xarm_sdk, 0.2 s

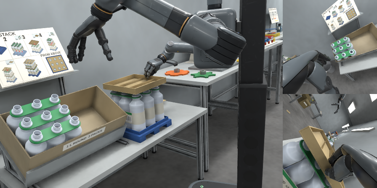R 491 -274 310, 52 25 -82, 18 90 40, 3, tips 17 36 123, 24 55 125, 6 56 125, -14 43 56. L 380 530 562, 0 0 -100, -100 0 0, 96, tips 17 13 122, 29 -106 123, 6 -107 125, -18 -107 121. Base. Camera -71 1255 669, 36 -89 -28, -93 -35 -9
right.set_servo_cartesian([491.1, -274.3, 309.7, 154.1, 24.8, 156.9])
right.set_gripper_position(26)
right.move_thumb(17.4, 36.1, 123.0)
right.move_index(24.2, 55.3, 124.7)
right.move_middle(5.6, 56.0, 124.7)
right.move_ring(-13.6, 42.9, 56.2)
left.set_servo_cartesian([380.4, 529.6, 561.8, 179.8, 0.0, -90.1])
left.set_gripper_position(850)
left.move_thumb(16.9, 12.7, 121.9)
left.move_index(29.1, -106.0, 123.5)
left.move_middle(5.6, -106.9, 124.6)
left.move_ring(-18.0, -107.0, 121.0)
base.move(0.0, 0.0, 0.0)

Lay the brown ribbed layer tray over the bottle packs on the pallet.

right.set_servo_cartesian([491.1, -274.3, 309.7, 154.0, 24.8, 156.9])
right.set_gripper_position(78)
right.move_thumb(17.3, 31.9, 123.0)
right.move_index(24.7, 60.0, 124.7)
right.move_middle(5.6, 60.6, 124.8)
right.move_ring(-13.4, 42.4, 56.6)
left.set_servo_cartesian([379.9, 529.7, 561.9, 179.8, 0.0, -90.1])
